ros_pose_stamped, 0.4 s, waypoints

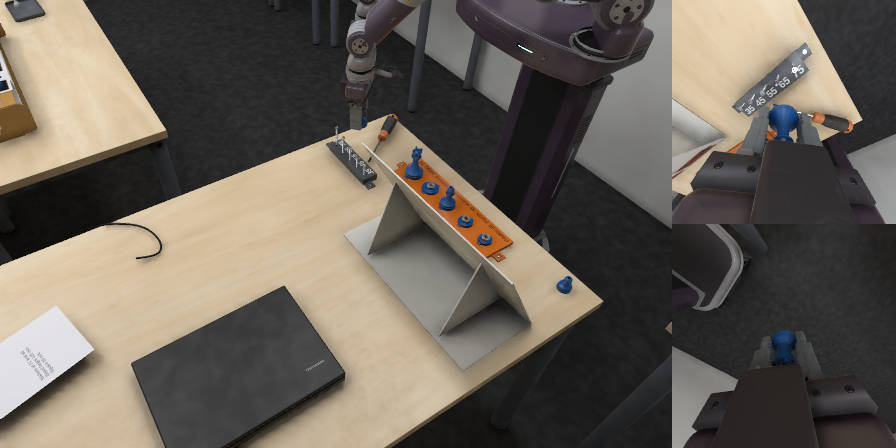R 233 -448 65, 0 1 -100, 80 -60 -1, 33. L 467 -135 126, -1 1 -100, -76 -65 0, 41. Base. Camera 1100 761 942, -36 -56 -75, -85 53 0
right_pose: {position: {x: 0.2331, y: -0.4478, z: 0.0655}, orientation: {x: -0.895, y: -0.445, z: 0.000, w: 0.004}}
right_gripper: {position: 0.0330}
left_pose: {position: {x: 0.4670, y: -0.1346, z: 0.1260}, orientation: {x: -0.908, y: 0.418, z: 0.005, w: 0.002}}
left_gripper: {position: 0.0411}
base: {forward: 0.0000, left: 0.0000, turn_left: 0.000}

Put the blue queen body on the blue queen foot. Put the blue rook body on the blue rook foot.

right_pose: {position: {x: 0.2330, y: -0.4478, z: 0.0655}, orientation: {x: -0.895, y: -0.445, z: -0.001, w: 0.004}}
right_gripper: {position: 0.0235}
left_pose: {position: {x: 0.4098, y: 0.0111, z: 0.1296}, orientation: {x: -0.961, y: 0.275, z: 0.003, w: 0.000}}
left_gripper: {position: 0.0312}
base: {forward: 0.0000, left: 0.0003, turn_left: 0.000}
